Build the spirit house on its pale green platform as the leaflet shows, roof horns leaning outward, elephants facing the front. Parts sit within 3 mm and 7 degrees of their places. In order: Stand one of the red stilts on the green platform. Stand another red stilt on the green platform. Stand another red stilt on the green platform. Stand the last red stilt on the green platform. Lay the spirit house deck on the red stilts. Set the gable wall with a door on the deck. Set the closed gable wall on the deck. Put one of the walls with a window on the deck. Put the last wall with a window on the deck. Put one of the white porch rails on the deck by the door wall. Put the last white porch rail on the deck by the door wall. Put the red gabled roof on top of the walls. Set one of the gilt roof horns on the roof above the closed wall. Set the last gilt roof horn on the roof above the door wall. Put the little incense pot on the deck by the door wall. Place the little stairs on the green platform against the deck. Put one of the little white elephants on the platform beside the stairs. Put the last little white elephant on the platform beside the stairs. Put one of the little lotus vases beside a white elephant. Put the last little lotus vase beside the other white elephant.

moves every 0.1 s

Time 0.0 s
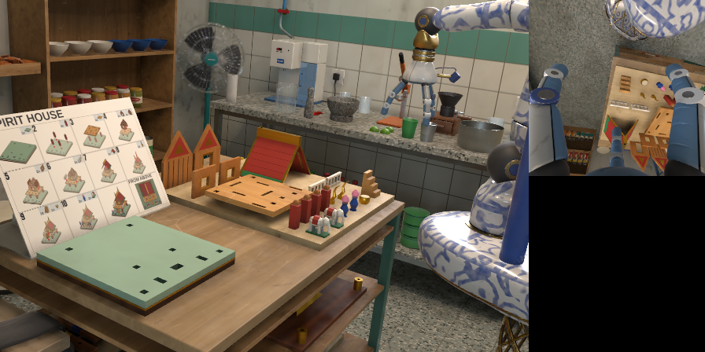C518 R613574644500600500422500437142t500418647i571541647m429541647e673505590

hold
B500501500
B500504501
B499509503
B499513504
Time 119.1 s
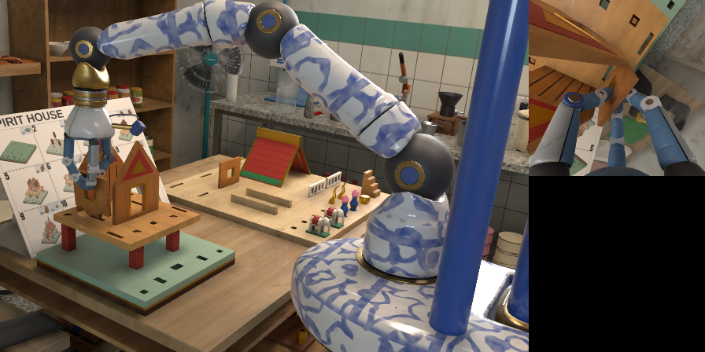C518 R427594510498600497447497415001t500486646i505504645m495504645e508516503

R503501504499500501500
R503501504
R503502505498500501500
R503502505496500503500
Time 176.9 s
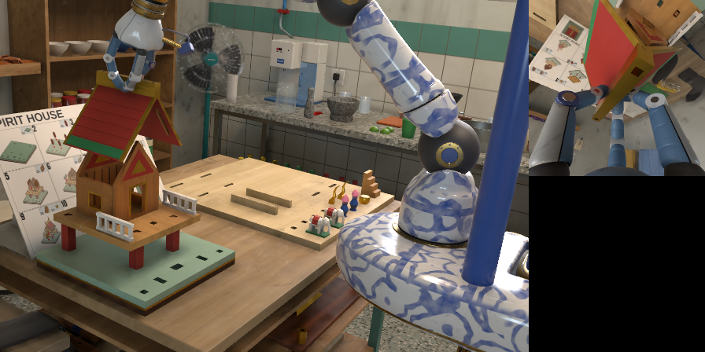C518 R438551528469593521446501416009t500478647i508505644m494505645e539501521

R492538481
R496531490
R499519496
R501509500
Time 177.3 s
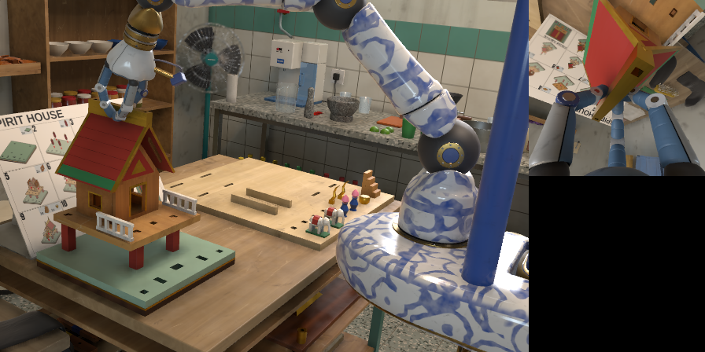C518 R436562524468592521446501416009t500478647i508505644m494505644e537503520

R501502500
hold
hold
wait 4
R500499500500502499500
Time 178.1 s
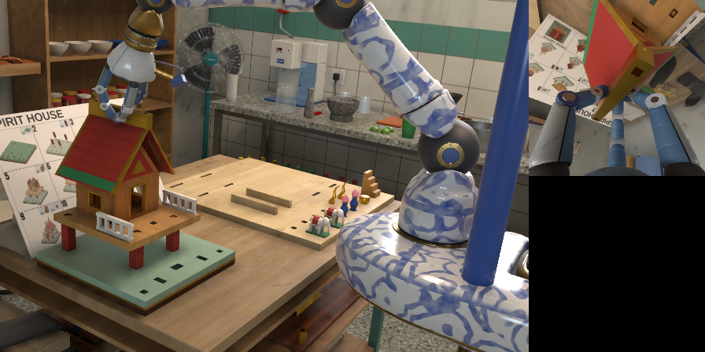C518 R436563524468592521446501416009t500478647i508505644m494505645e537502520

R498499500500504497500
R498500499500505496500
R499503499
R500504499
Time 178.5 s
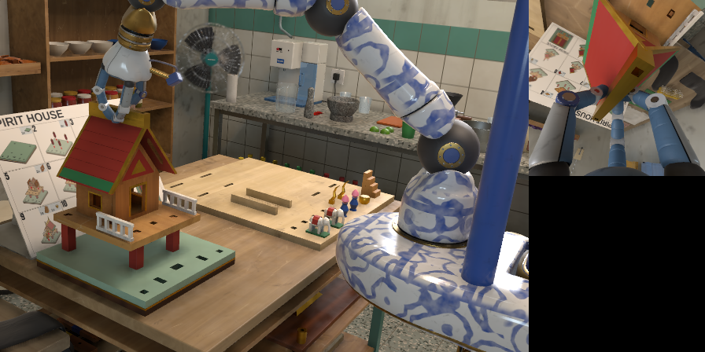C518 R436563524473594522442503419009t500478647i508505644m494505645e534506519

R501504500
R500504500
R500504500
R501504500
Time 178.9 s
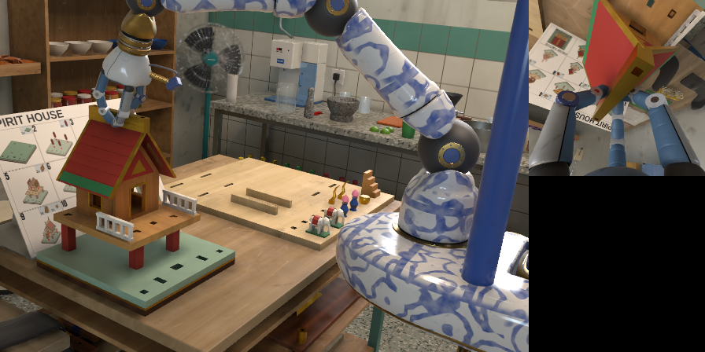C518 R436565524473594522442503419009t500478647i508505644m494505645e534506519

R501504500
R500504500
R500504500
R500504500
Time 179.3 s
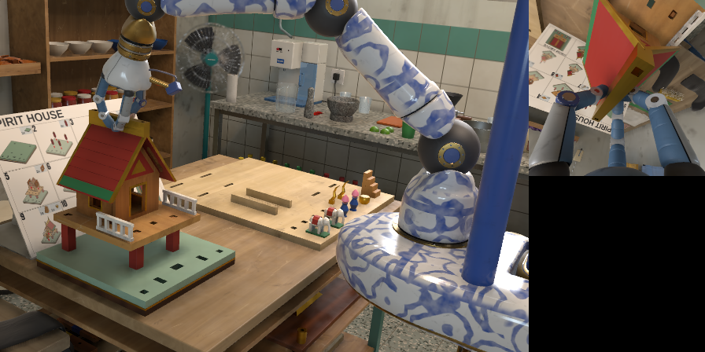C518 R436567524473594522442503419009t500478647i508505644m494505645e534506519

R501504500
R501505500
R501504500
R500503500
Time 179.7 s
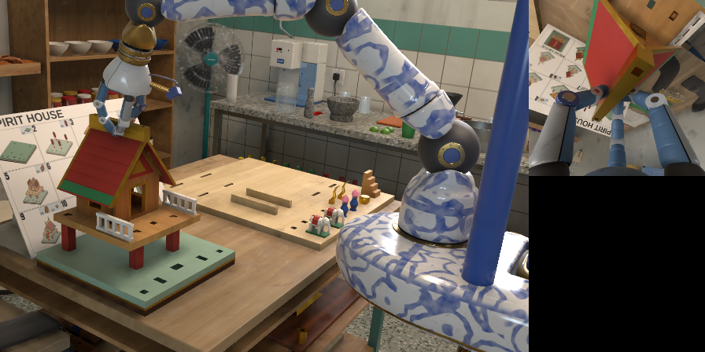C518 R436570524473594522442503419009t500478647i508505644m494505645e534506519

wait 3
Rt500509496i500496499m502495498
Rt500499500i499500500m501500500
Ri501500500m499500500
R501499501t500499500i502501500m498500500
Rt500499500i503501500m497501500
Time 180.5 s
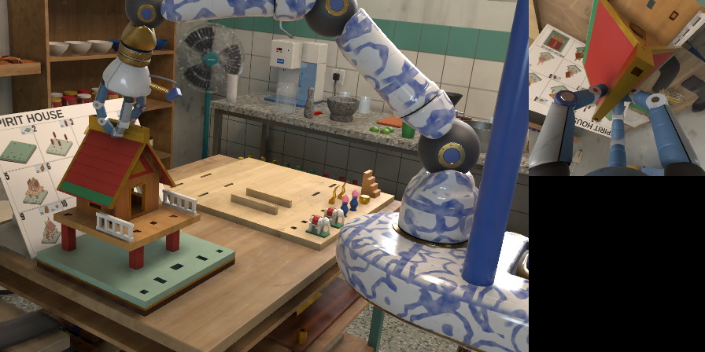C518 R436570524473594522442503419013t500476647i509506644m494506645e534506519

Rt500498500i503501500m497501500
R500499500t500492499i513506501m485506500
Rt500493500i516508502m481508501
Rt500497500i512507502m482508501
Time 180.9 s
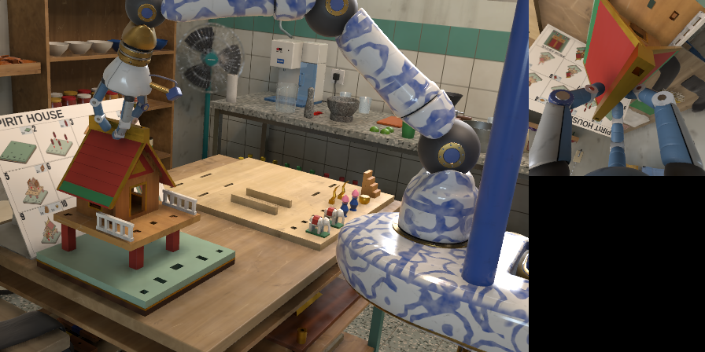C518 R436570524473594522442503419032t500470647i519511645m483511645e534506519

R501498499t500502500i506503501m492504501
R503488497i501501501m499501501
R507478495500501500500t500503500i499499501
R510475496499503500500t500505500i497498501m506496501
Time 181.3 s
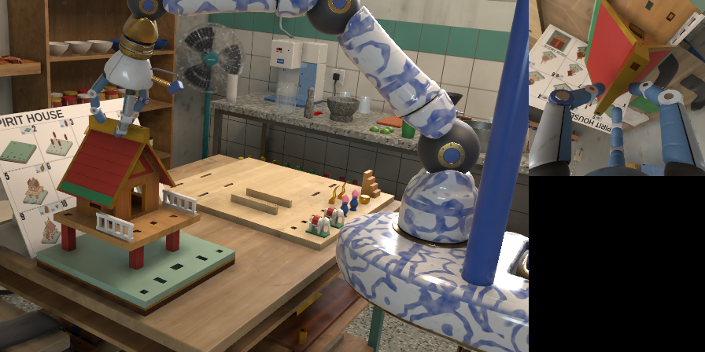C518 R437565523473594522442503419040t500472647i524514646m475515646e535504519

R513478501497506501500t500505500i496498500m504497500
R522481512495512500500t500505500i495497500m504497500
R532484523493517500500i497499500
R541489532492521500500t500504499i494497498m506497498
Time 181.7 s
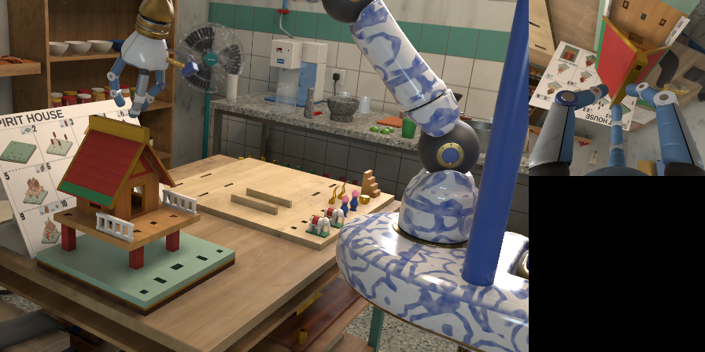C518 R446557527476595520430497429029t500478647i520511647m479512647e543498520

R547495538491524500500t500502500i498499500m502499500
R549501541491525500500t500503499i496498499m504498499
R549505542491526499500t500508497i491495496m509495496
R549508542492527498500t500501500i498499500m502499500
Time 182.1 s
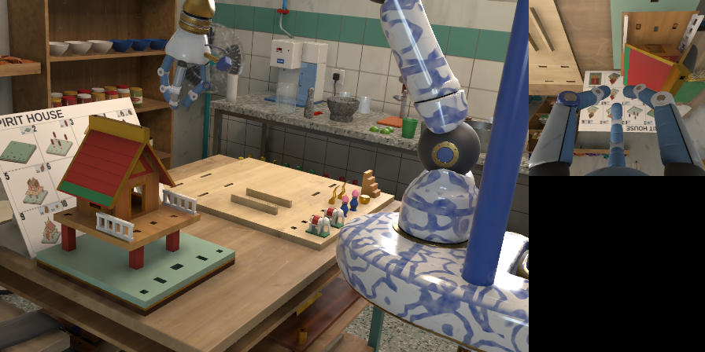C518 R466557544481597516410489458019t500482645i515509645m484509645e558489525

R548511541492527498500t500498501i502501501m498501501
R547513540492527498500
R547515540492528497500
R547517540493529497500
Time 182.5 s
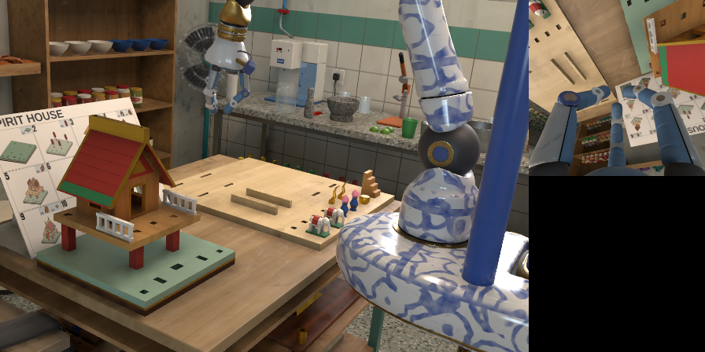C518 R486562561489599510401489498022t500480646i516509646m483510646e568485527

R546519540494529497500
R546521539495529496500
R545522539495529496500
R545523538495529495500
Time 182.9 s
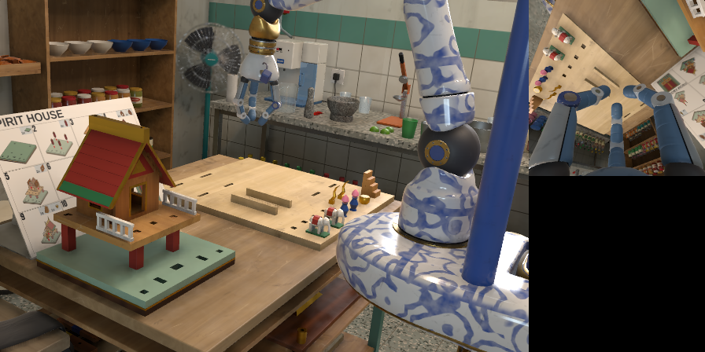C518 R505571577496600505408495540023t500480646i517510646m483510646e571485530

R545524538496529495500
R544525537497528495500e501505520
R544526538498528495500
R545528538498528494500
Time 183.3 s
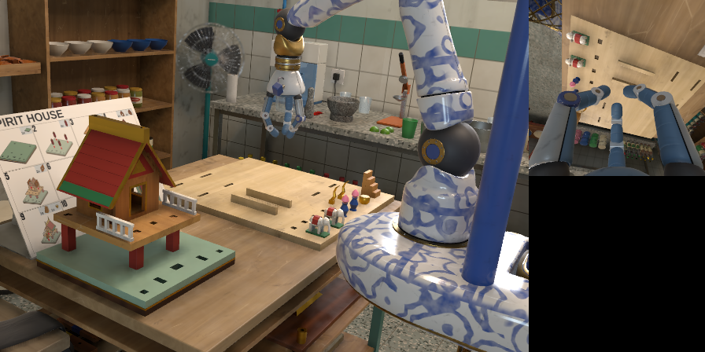C518 R524582593504600499433503574023t500480646i517510646m483510646e571487538

R543528536498527494500
R542529535499526494500
R543530536500525494500
R542531536501524494500
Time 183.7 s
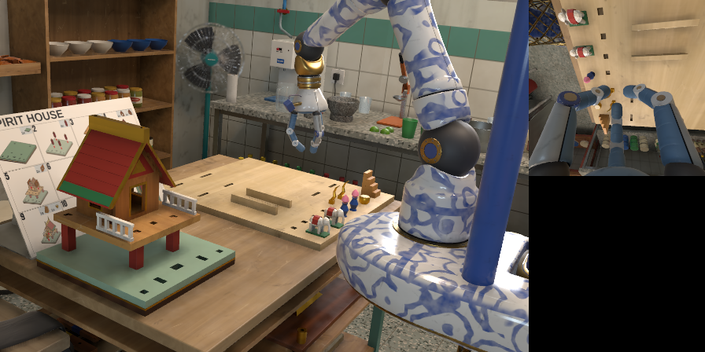C518 R542594608511599494466510593023t500480646i517510646m483510646e569493549

R541532535501524494500
R542533535501523494500
R541533534501520494500
R536531530501514496500
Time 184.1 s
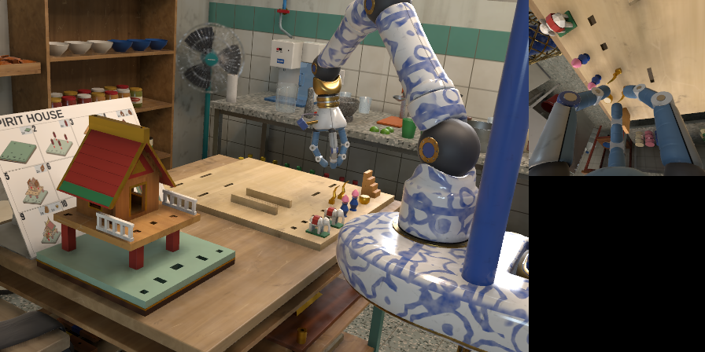C518 R559607623517598490498511599023t500480646i517510646m483510646e567503563

R530529524501509497500
R520524515
R511518506
R504511501
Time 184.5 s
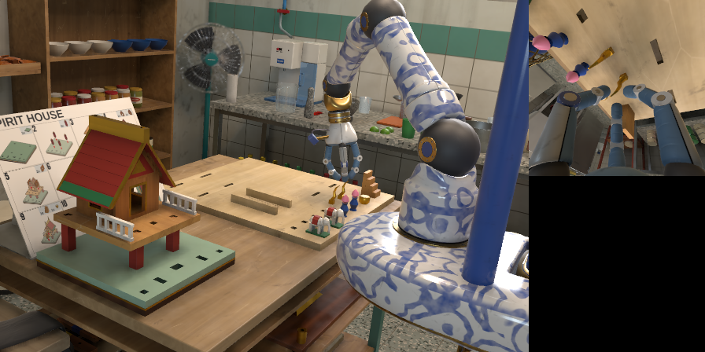C518 R568618630519598489507510599023t500480646i517510646m483510646e568510571

R502506499
hold
hold
hold
hold
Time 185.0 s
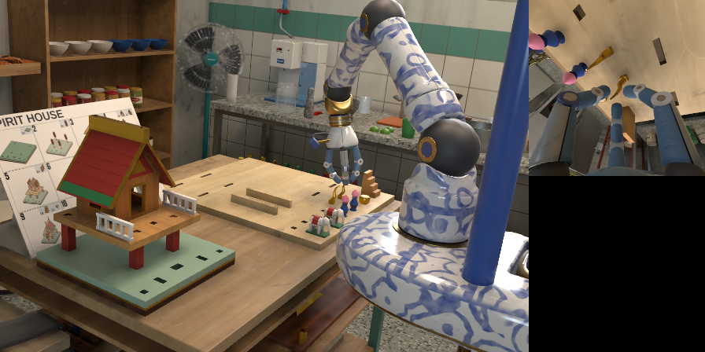C518 R569619630519598489507510599023t500480646i517510646m483510646e567511571

hold
R499506500
R499512500
R499516499
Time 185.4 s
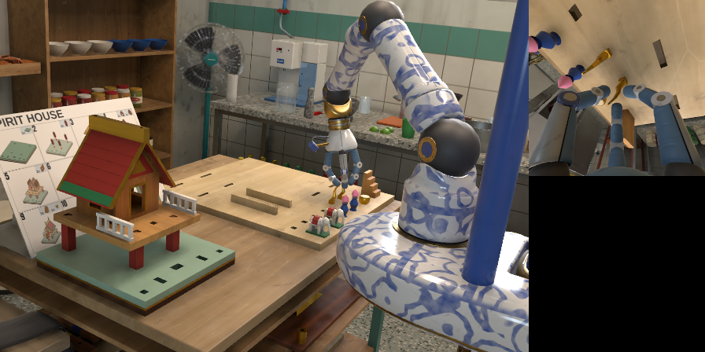C518 R568623630519598489506510599023t500480646i517510646m483510646e567512572

R499516499
R500510500500500499500
hold
hold
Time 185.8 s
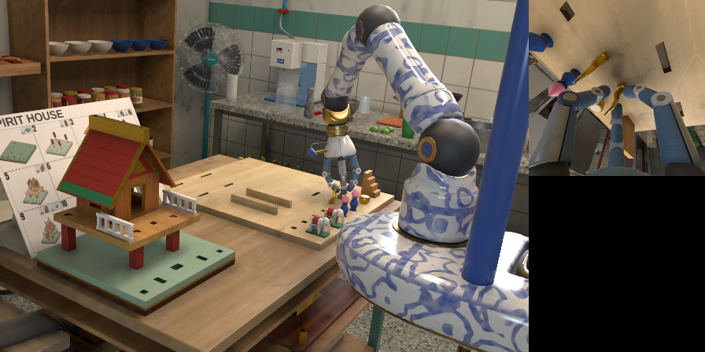C518 R568626630520597489507510599023t500480646i517510646m483510646e566514574

Rt500502500i498499500m502499500
Rt500505500i496498500m504498500
hold
Rt500505500i496498500m504498500
Rt500505500i496498500m504498500
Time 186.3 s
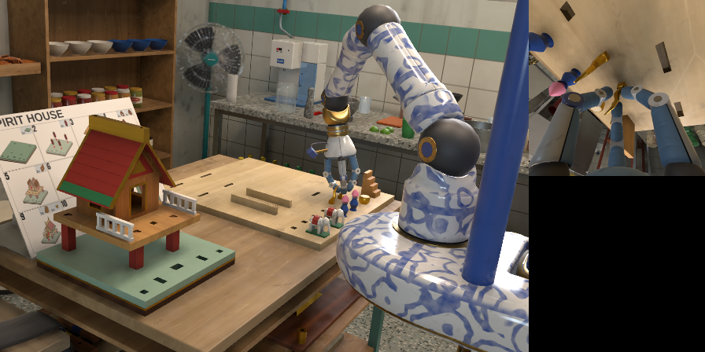C518 R568626630520597489507510599014t500485646i513508646m486508646e566514574

Ri496498500m504498500
Rt500505500i496497500m504498500
Rt500505500i496497500m504498500
Rt500505500i496497500m504497500
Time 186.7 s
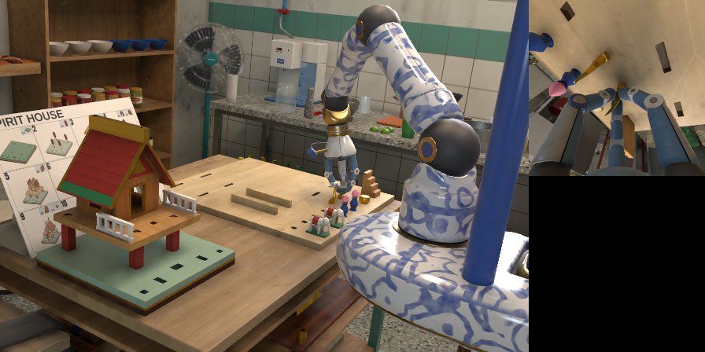C518 R568626630520597489507510599006t500490647i509506647m490506647e566514574

Rt500502498i497498498m503498498
Rt500505496i493496495m507495495
Rt500506496i492495494m508495494
hold
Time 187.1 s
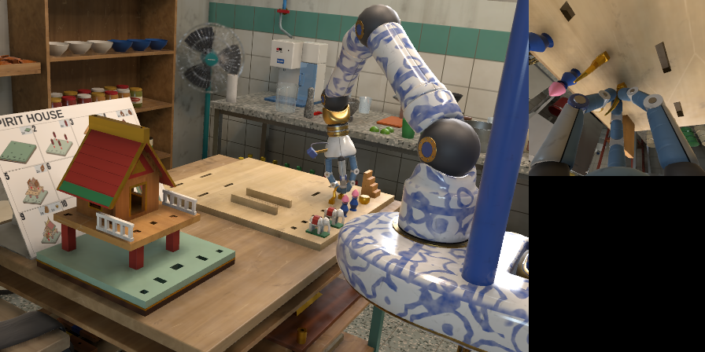C518 R568626630520597489507510599004t500490646i509505646m491505646e566514574

Rm507496496
hold
hold
R500493499
R500487500
